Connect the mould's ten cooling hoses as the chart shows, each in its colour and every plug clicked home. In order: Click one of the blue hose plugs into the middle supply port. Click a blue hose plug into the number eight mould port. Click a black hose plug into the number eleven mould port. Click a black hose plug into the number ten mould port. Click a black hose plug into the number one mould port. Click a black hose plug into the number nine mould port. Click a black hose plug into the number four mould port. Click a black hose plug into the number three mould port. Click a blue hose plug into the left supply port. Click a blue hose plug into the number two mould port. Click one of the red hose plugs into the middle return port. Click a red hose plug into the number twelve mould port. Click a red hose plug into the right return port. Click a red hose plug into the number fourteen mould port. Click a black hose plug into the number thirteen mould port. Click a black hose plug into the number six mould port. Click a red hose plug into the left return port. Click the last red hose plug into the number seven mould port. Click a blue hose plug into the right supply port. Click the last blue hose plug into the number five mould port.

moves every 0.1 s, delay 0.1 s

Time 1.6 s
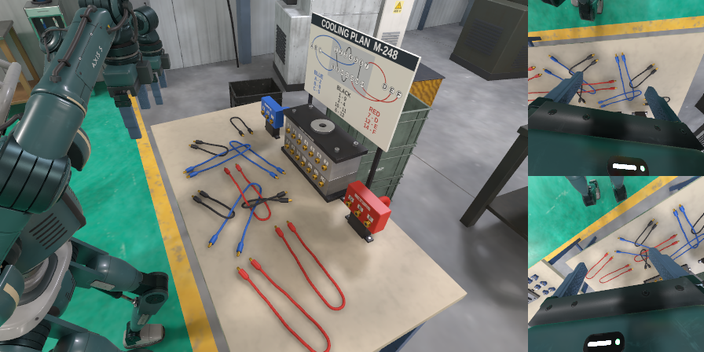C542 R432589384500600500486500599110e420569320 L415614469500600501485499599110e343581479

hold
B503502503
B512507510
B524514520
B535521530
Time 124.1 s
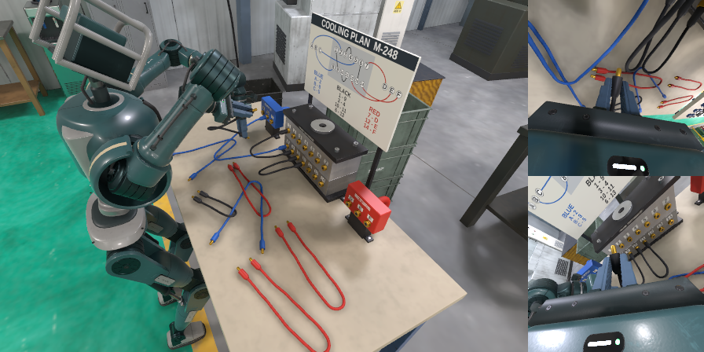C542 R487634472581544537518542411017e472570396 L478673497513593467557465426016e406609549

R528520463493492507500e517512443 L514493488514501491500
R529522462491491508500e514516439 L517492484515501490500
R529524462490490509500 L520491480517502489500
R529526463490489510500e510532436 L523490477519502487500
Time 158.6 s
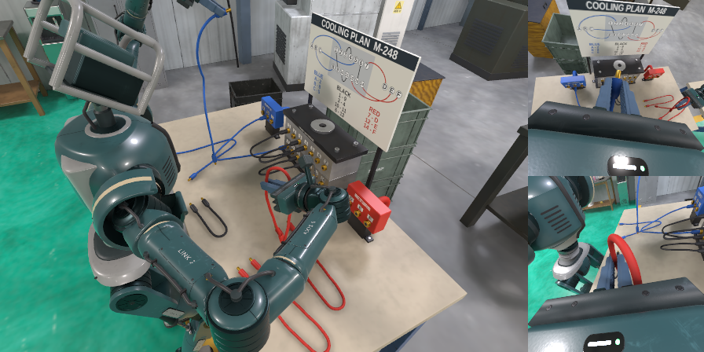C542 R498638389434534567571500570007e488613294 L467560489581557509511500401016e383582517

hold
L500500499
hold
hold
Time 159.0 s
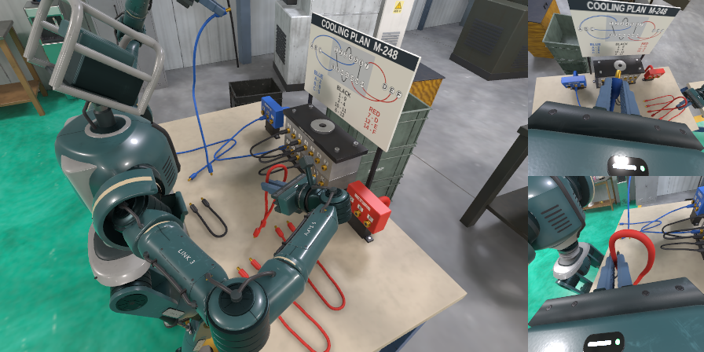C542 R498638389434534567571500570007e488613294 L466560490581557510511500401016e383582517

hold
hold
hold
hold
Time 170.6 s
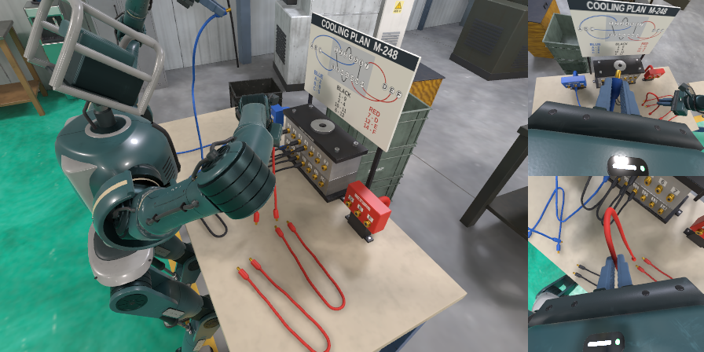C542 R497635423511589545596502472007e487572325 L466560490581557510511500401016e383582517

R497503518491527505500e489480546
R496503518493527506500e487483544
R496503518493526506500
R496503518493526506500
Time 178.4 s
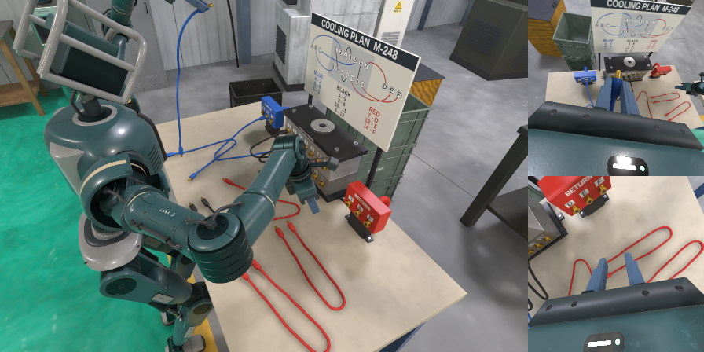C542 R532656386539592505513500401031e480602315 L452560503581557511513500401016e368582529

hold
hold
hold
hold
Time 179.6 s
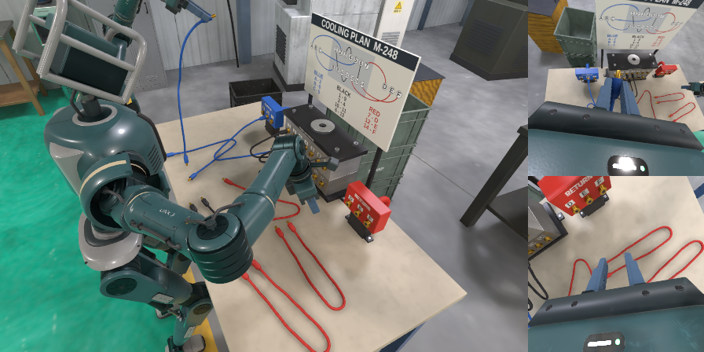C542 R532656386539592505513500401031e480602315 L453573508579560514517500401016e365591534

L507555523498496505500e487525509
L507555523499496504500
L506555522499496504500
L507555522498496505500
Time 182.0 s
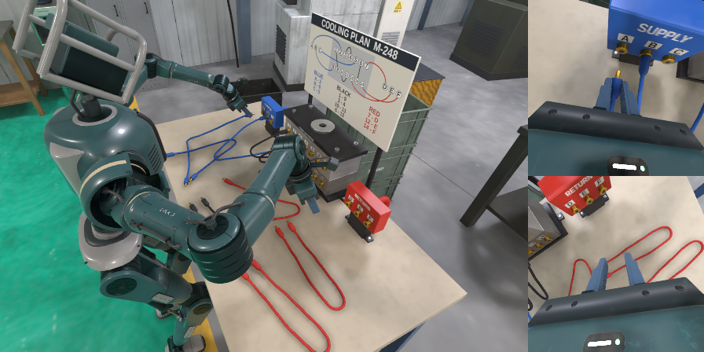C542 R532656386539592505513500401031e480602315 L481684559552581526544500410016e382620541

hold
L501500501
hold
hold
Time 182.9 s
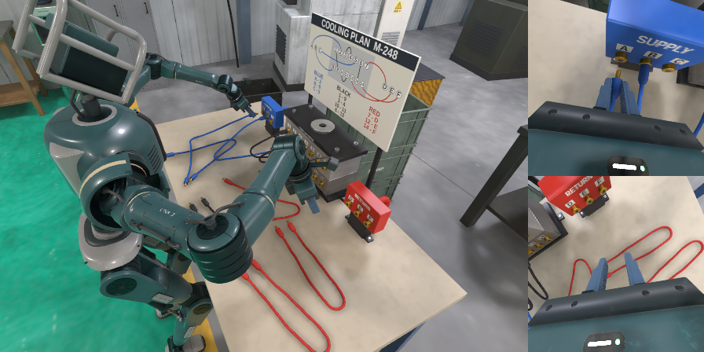C542 R532656386539592505513500401031e480602315 L484685561553581526544500410016e384620540

L509500505
L509500504
L509500505
L509500504
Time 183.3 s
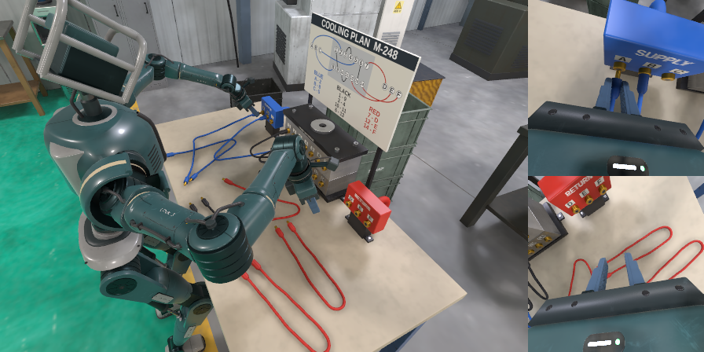C542 R532656386539592505513500401031e480602315 L488685563553581526544500410016e389621539

L509501505
L510501505
L509501505
L509501505
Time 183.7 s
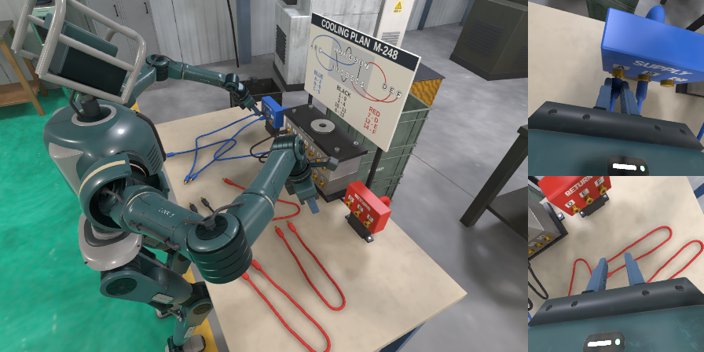C542 R532656386539592505513500401031e480602315 L491685564552581526544500410016e392621538

L507501504
L506501504500500499500
hold
hold
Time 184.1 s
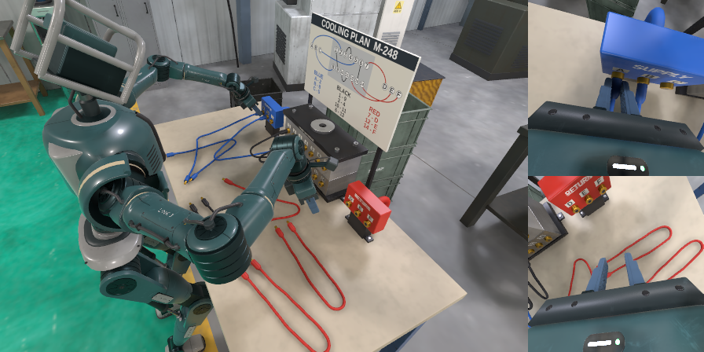C542 R532656385539592505513500401031e480602315 L491685564552582525545500410016e392621538

L502501502
L498501500
L498501499
hold
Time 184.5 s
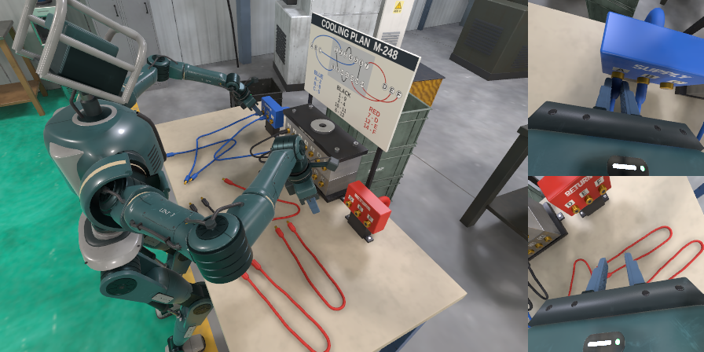C542 R532656386539592505513500401031e480602315 L491685564553581526544500410016e391621539

hold
L500499500500500500500
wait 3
L499500500500500500515
L499500500500500500512
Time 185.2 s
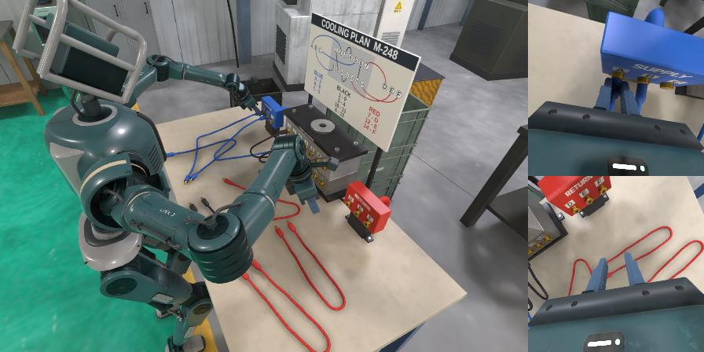C542 R532656386539592505513500401031e480602315 L491685564553581526544500410016e391621539

hold
hold
L499499499
L497497498
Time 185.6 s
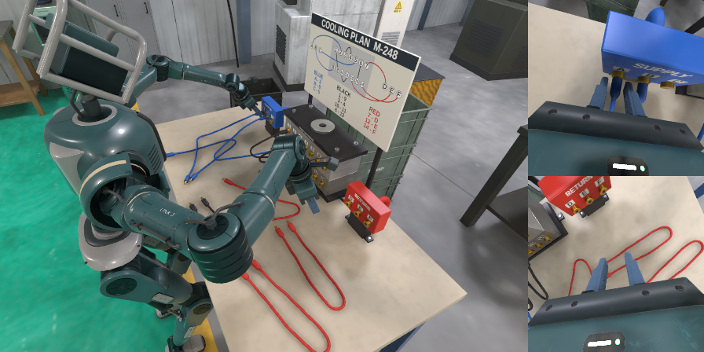C542 R532656386539592505513500401031e480602315 L491685564553581526544500410028e391621539

L493493498
L489488496
L485483493
L480478490
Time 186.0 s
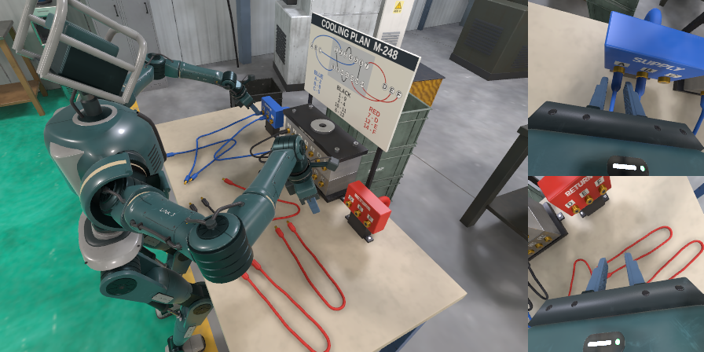C542 R532656386539592505513500401031e480602315 L487681563553581526544500410028e388620539

L475474488
L470472486
L469472486500500501500
L471474487
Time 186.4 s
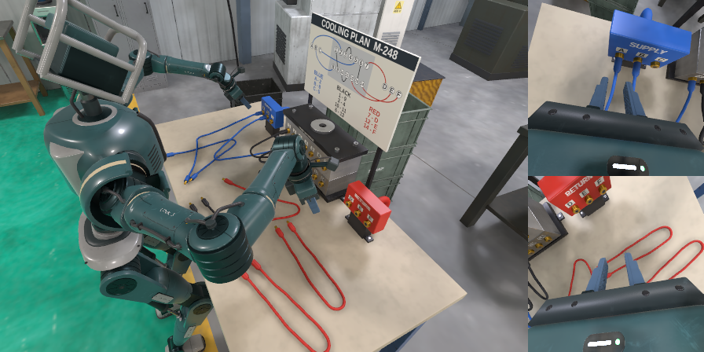C542 R532656386539592505513500401031e480602315 L474668556553581526544500410028e372617541

L477480489
L484487492
L491492495500500500500
L496497498
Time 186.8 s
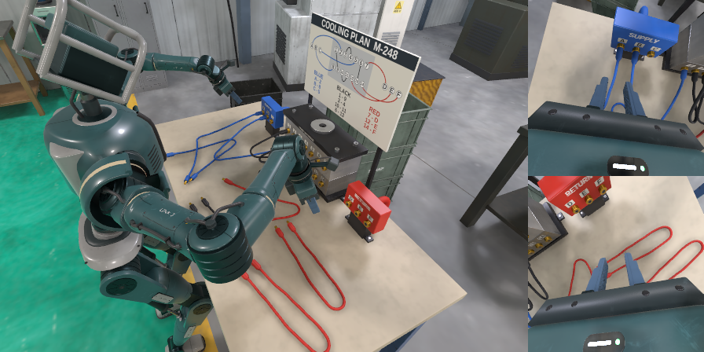C542 R532656386539592505513500401031e480602315 L467662552553581526544500410028e364616541

L499499500
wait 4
L501500500
hold
hold
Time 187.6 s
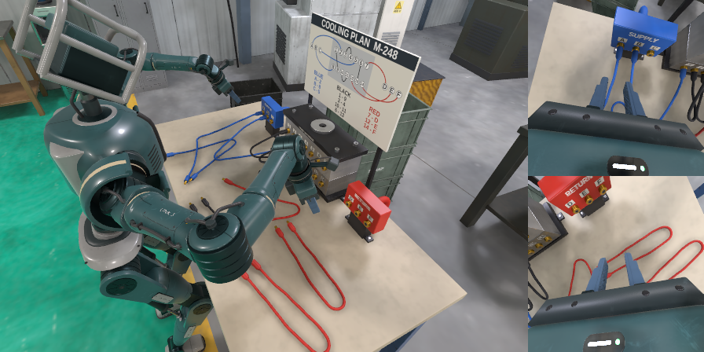C542 R532656386539592505513500401031e480602315 L467662552553581526544500410028e364616541

hold
R500499500 L500499500e501496500
R500493500 L500493500e501491500
R500485500e500486500 L500485500e501483500
R500478500e500481500 L500478500e501478500
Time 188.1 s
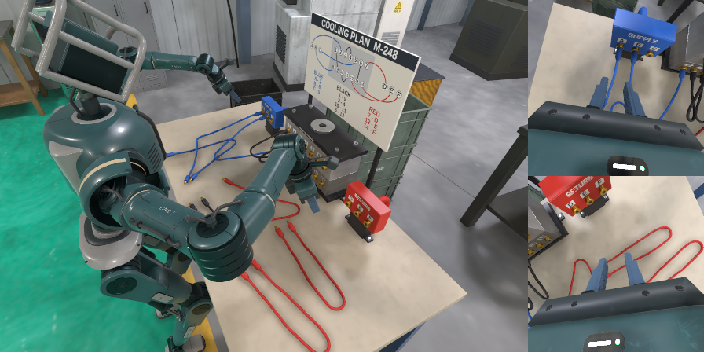C542 R532655386539592505513500401031e481600315 L467660552553581526544500410028e364615541

R500473500e499477500 L500473500e501475500
R500475500e499477500 L500475500e500478500
R500478500e500479500 L500478500e500480500
R500480500e500479500 L500481500e500479500
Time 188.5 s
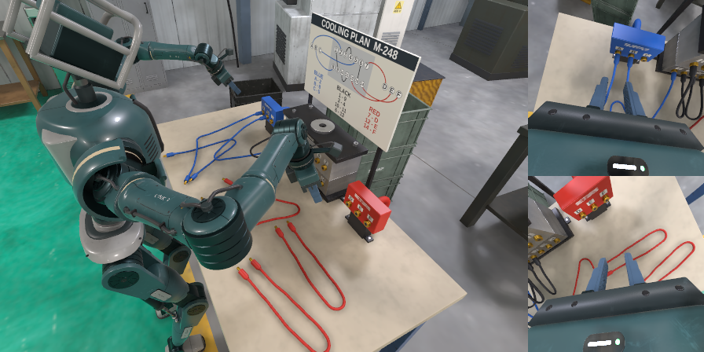C542 R532644386539592505513500401031e480591315 L467650552553581526544500410028e364605541

R500485500e500481500 L500485500e500481500
Re501489500 L500492500e500488500
R500499500
hold
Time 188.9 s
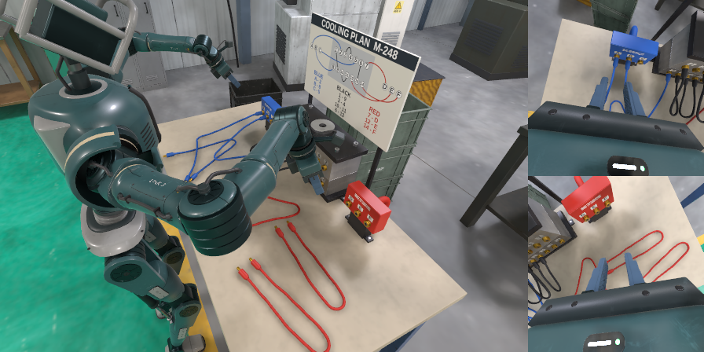C542 R532638386539592505513500401031e481584315 L467643552553581526544500410028e364597541

R500499500
hold
L500499499500500500506
L498501497500503500500
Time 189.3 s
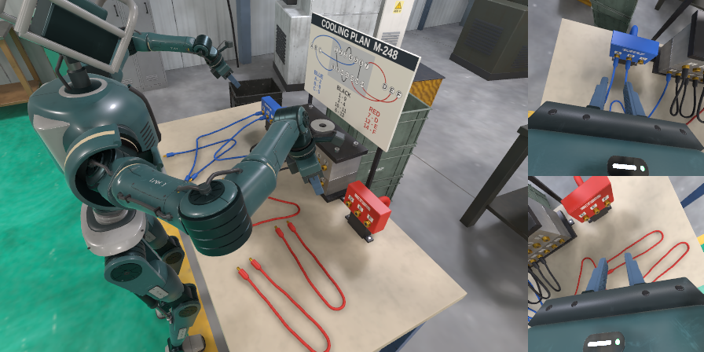C542 R532638386539592505513500401031e481584315 L467644552553581526544500410028e364597541

L496504495500506500519
L492508490500513500500
L489512483500519501513
L484516477500525501500
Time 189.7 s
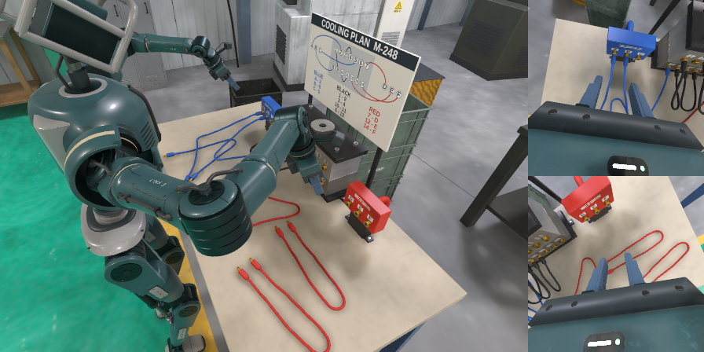C542 R532638386539592505513500401031e480584315 L465646549556581519532500405052e359600540

L480520471500529501500
L477523466499530500500
L476525463499530500500
L474525460500531500500
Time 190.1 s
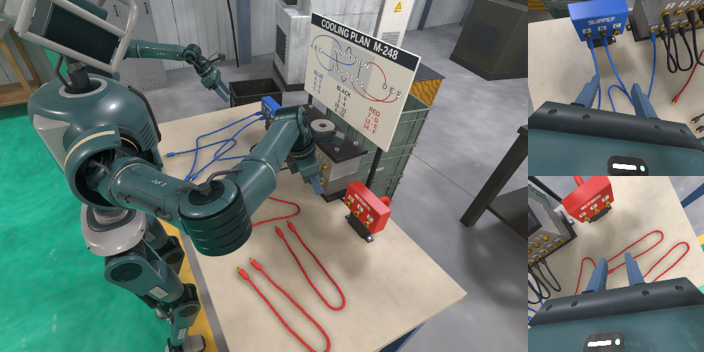C542 R532638386539592505513500401031e480584315 L456655536558581495491500400056e349604538

L473524458500531501500
L472521457500531501500
L472515456500531501500
L472509455500531500500
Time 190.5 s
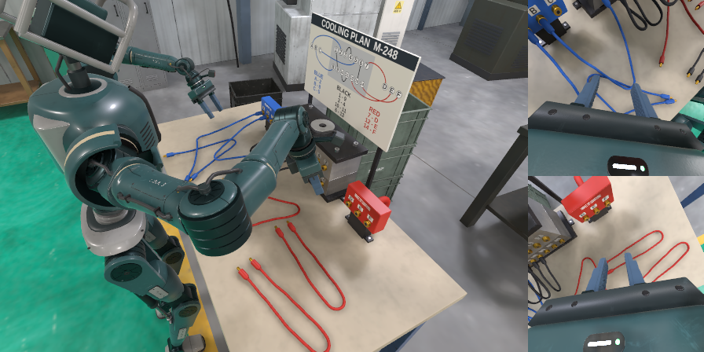C542 R532638386539592505513500401031e480584315 L446664520551582473453501412056e345606537

L472505456499530500500
L473504457500530501500
L474505458500531501500
L477512461500530501500
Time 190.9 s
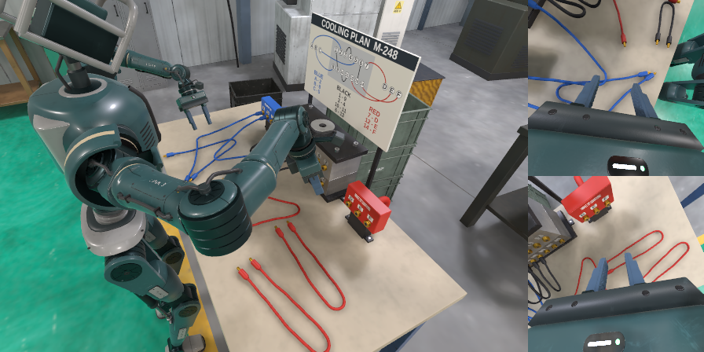C542 R532638386539592505513500401031e480584315 L434667501534582454419501441056e344607536

L478521464500529501500e522499508
L481533467500528500500e531500509
L485541472499526500500e537502510
L488542478499522500500
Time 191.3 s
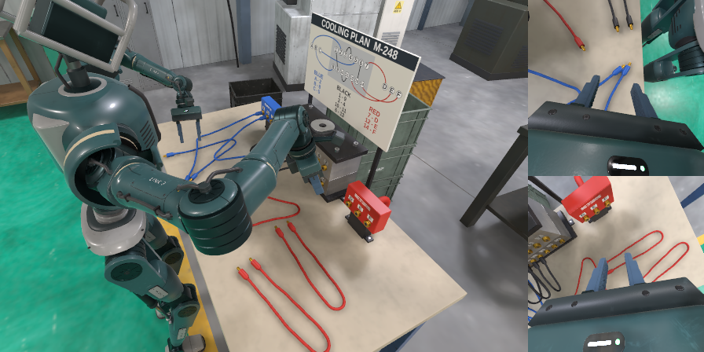C542 R532638386539592505513500401031e481584315 L424678484509582444401500486056e357607540

L491538483500519500500
L493529488500514500500
L496519493500508500500
L498509497
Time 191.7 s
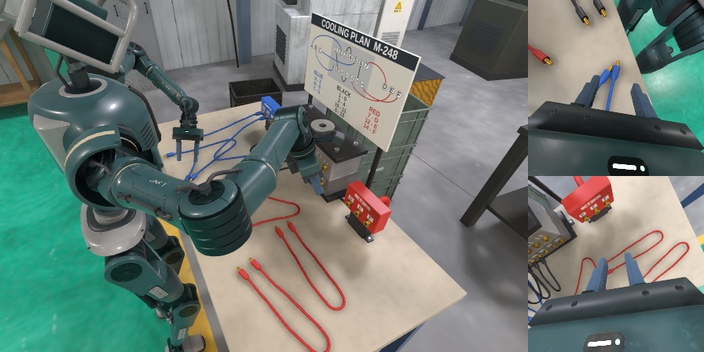C542 R532638386539592505513500401031e480584315 L421692477495582443400500509056e368610541

L500503499500501500500
hold
hold
hold
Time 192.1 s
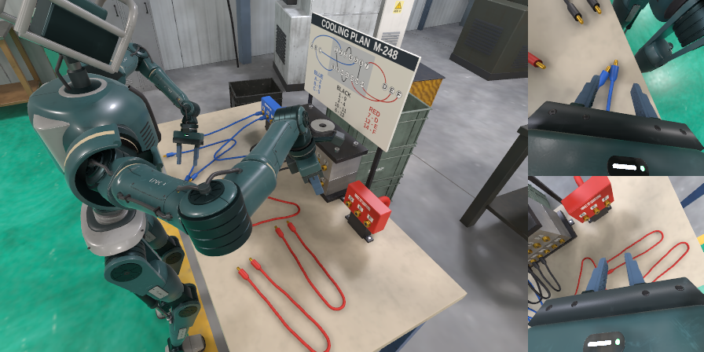C542 R532638386539592505513500401031e480584315 L421694477493582443401500513056e370612541

L500501501500500500496
L501502502500500500486
L501505503
L501507504501499500487
L501508504
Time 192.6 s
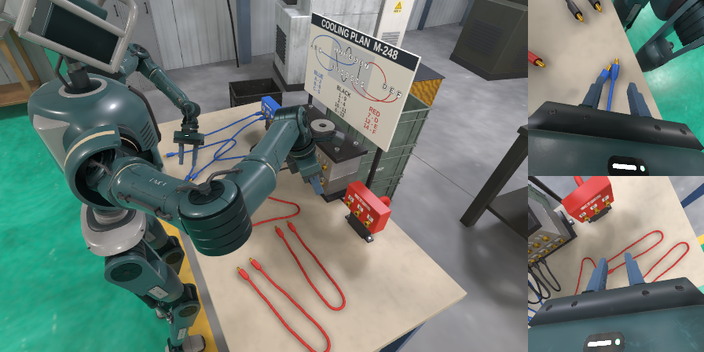C542 R532638386539592505513500401031e481584315 L421695477493582443401500513042e370612541

L501508504500500500492
L501510503
L501511503
L500513502500499500500
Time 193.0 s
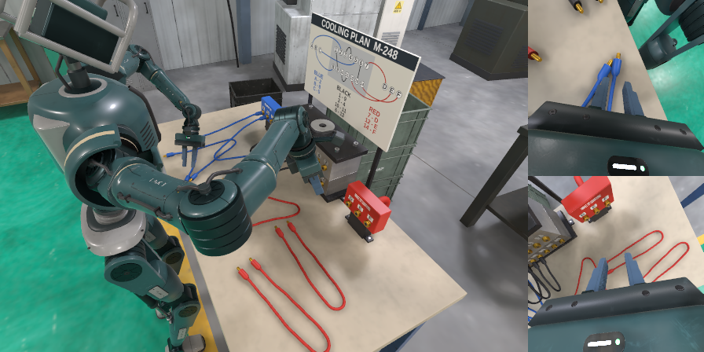C542 R532638386539592505513500401031e481584315 L421699479493582443401500512025e372613541

L500514500500499499508
L500512498
L500510496500500500514
L499507493
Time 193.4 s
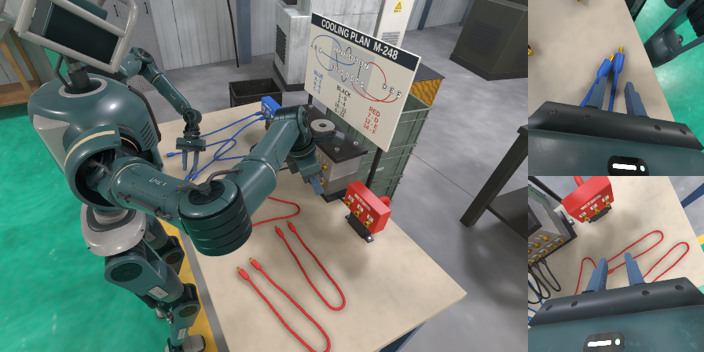C542 R532638386539592505513500401031e480584315 L421705479494582443401501512033e373616541

L498504489e509499500
L498502486e510501499
L499500485500500500493e508502499
L498500484
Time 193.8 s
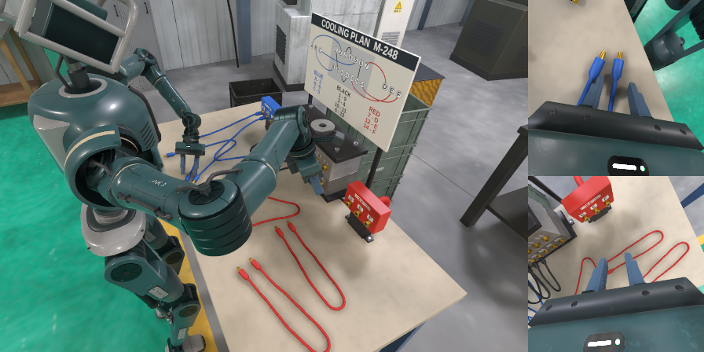C542 R532638386539592505513500401031e480584315 L421707474494582443401500511042e377617540

L497500485500500500493
L498500487
L499500491
hold
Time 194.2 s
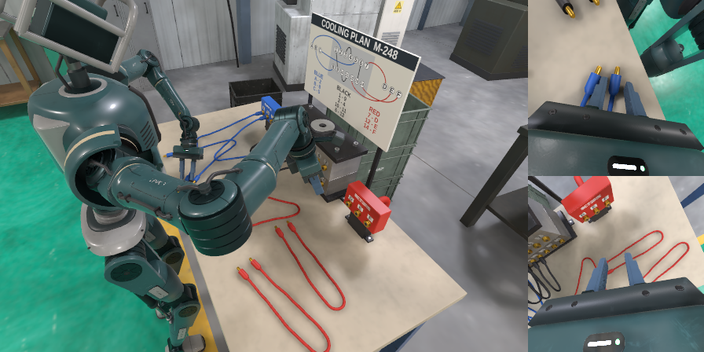C542 R532638386539592505513500401031e481584315 L420707468494582443401500512030e380618540

hold
L500500500
L500500500500500500469
hold
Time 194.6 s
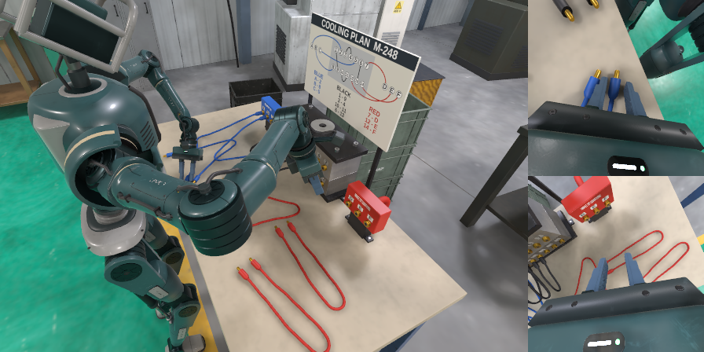C542 R532638386539592505513500401031e481584315 L420707468494582443401500511030e380618540

hold
hold
hold
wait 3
L500495500
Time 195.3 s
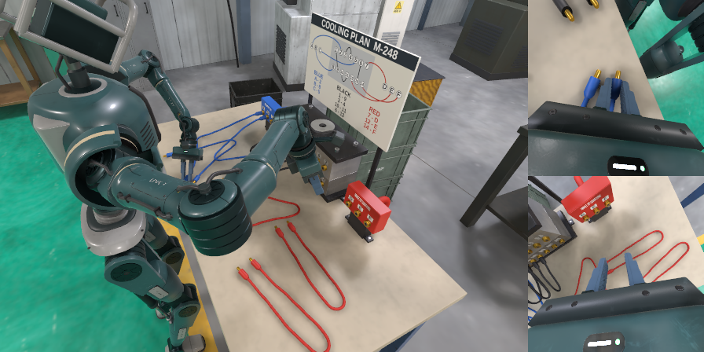C542 R532638386539592505513500401031e481584315 L420707468494582443401500511016e380618540

L500490500
L502480501500498500500
L504471502500496500500
L507461503500492500500
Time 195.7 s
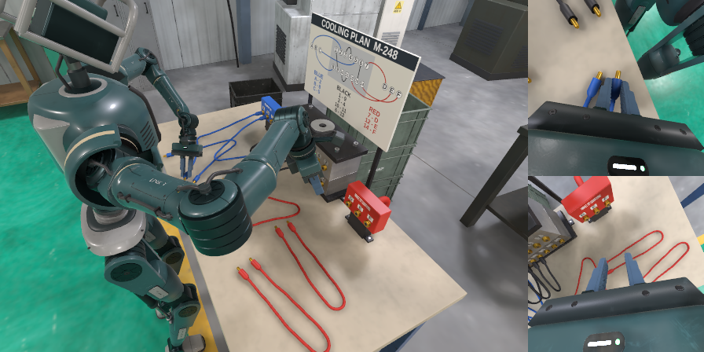C542 R532638386539592505513500401031e481584315 L421699468496582443400500509016e376614541

L510455504500488500500
L514452505501484501500e478481501
L518452506500482501500e480481501
L522455507500480500500
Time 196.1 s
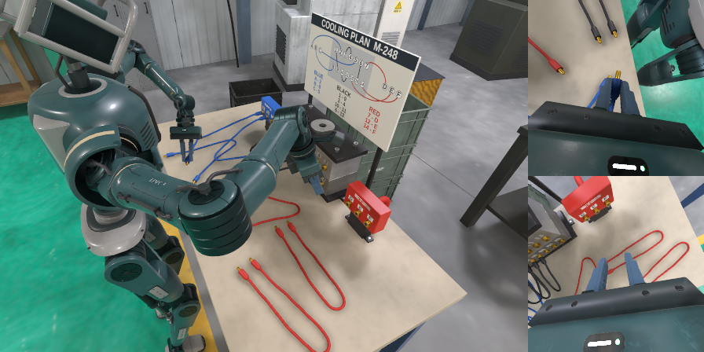C542 R532638386539592505513500401031e480584315 L426681470506582444401500490016e368608541

L525460508500479500500
L529468509500478500500
L532478509500478500500
L536487510500477500500
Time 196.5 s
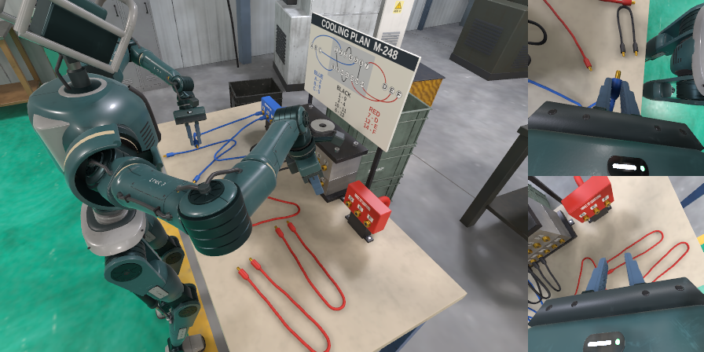C542 R532638386539592505513500401031e481584315 L439664474525582449410500456016e364602541

L538494511500476499500
L540498511500476499500e521492501
L541499511500476499500e527492499
L542499512500475500500e530492498
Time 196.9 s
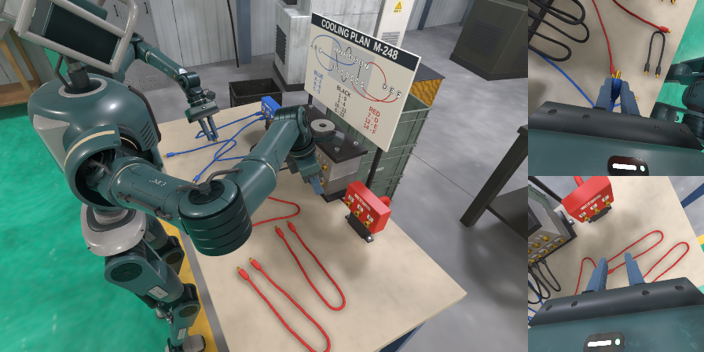C542 R532638386539592505513500401031e480584315 L456663478541582460431500428016e374600541

L541500511500475500500e530494498
L541500511500475499500e532495496
L540500510500476499500
L536500508500475500500
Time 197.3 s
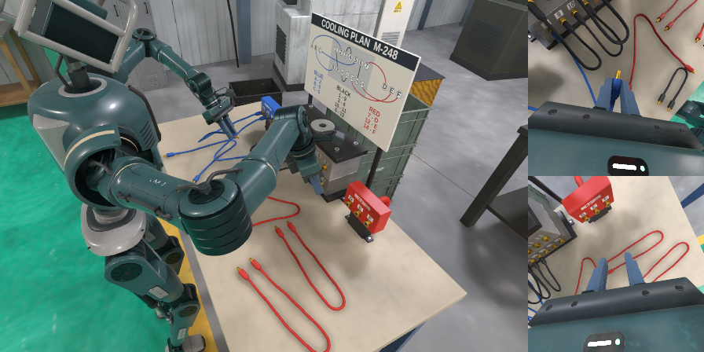C542 R532638386539592505513500401031e481584315 L471663483552582475457500410016e384598540

L529501505500475500500
L524503503500475499500
L522505502500476499500e532503488
L524508503500476500500
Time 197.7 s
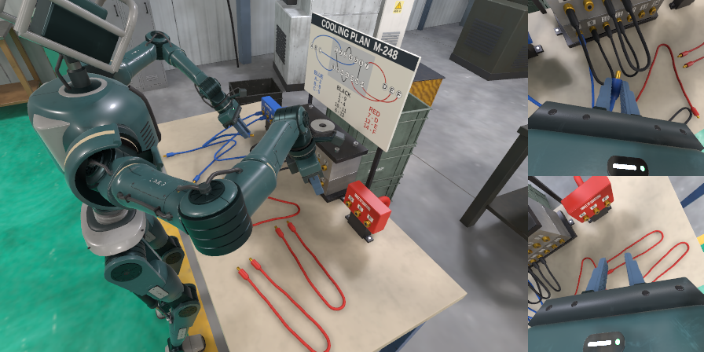C542 R532638386539592505513500401031e481584315 L483664485558582495491500400016e397599536

L528511506500476500500
L534513510500476500500
L539512512500477500500
L540512513500481500500e533508477
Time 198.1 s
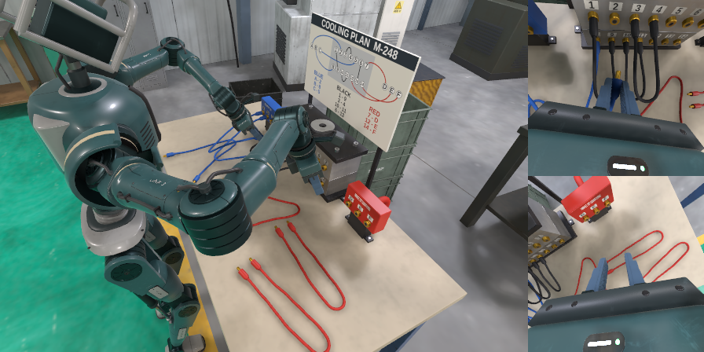C542 R532638386539592505513500401031e481584315 L496668488556582515526500403016e412602530

L538511514500485500500e528508479
L530510513500491500500e519507484
L523510510500495500500
L515508507
